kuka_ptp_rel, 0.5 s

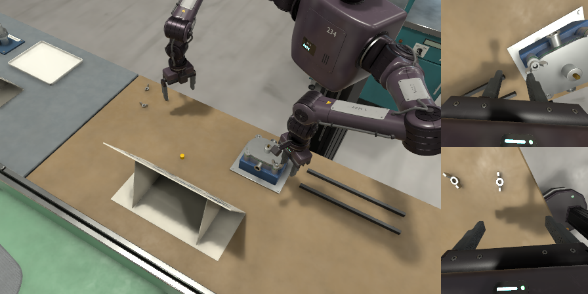R joints 106 59 -127 99 -66 5 39, 464 -341 92, 0 0 -100, -100 2 0, 110. L joints 109 50 -122 129 -69 -2 -22, 353 190 124, 0 0 -100, -13 -99 0, 43. Torso joints 856. Base. Camera 971 599 1088, -38 -49 -78, -83 56 5

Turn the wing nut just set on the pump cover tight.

R: PTP_REL {A1 0.18, A2 0.22, A3 0.00, A4 0.21, A5 -0.12, A6 -0.03, A7 -0.03}
L: PTP_REL {A1 -2.42, A2 -6.27, A3 3.21, A4 -7.70, A5 -0.10, A6 2.65, A7 6.55}
L: GRIP(42.8)
